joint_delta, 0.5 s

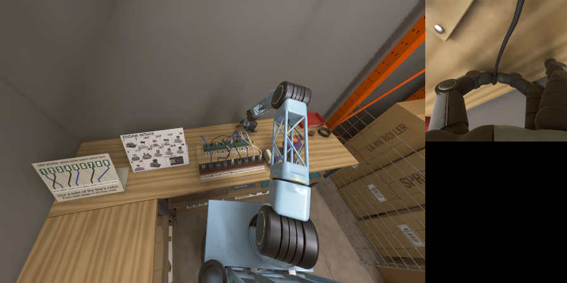R joints 12 69 12 77 140 -21 148, 912 -77 21, 29 -8 -96, 51 86 8, 6, tips 0 -18 157, 30 105 171, 0 11 159, -30 95 176. Torso joints 660. Base. Head 3 53. Camera 15 207 1003, 60 3 -80, 5 -100 0

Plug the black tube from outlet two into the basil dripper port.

R503481505511501489498494t500508496i500489505m500490495r500498501 B500500500
